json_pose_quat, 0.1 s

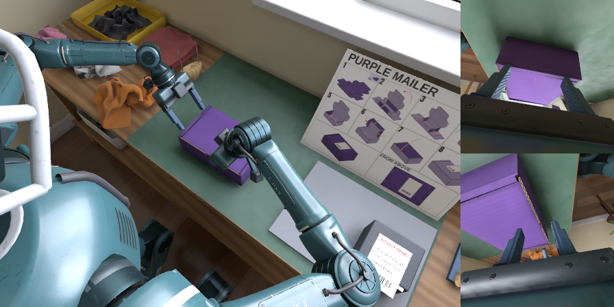R 415 2 839, 1 48 -87, -100 4 1, 46. L 477 174 814, 2 -53 -85, 100 2 1, 85. Base. Camera 147 -280 1480, 38 35 -85, 63 -78 -4
{"right": {"position": [0.415, 0.002, 0.839], "rotation": [0.178, -0.671, 0.698, 0.176], "gripper": 0.046}, "left": {"position": [0.477, 0.174, 0.814], "rotation": [0.199, 0.672, 0.688, -0.189], "gripper": 0.085}, "base": [0.000, 0.000, 0.000]}

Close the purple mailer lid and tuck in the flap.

{"right": {"position": [0.400, -0.065, 0.850], "rotation": [0.214, -0.568, 0.748, 0.269], "gripper": 0.030}, "left": {"position": [0.482, 0.153, 0.843], "rotation": [0.153, 0.683, 0.699, -0.147], "gripper": 0.050}}
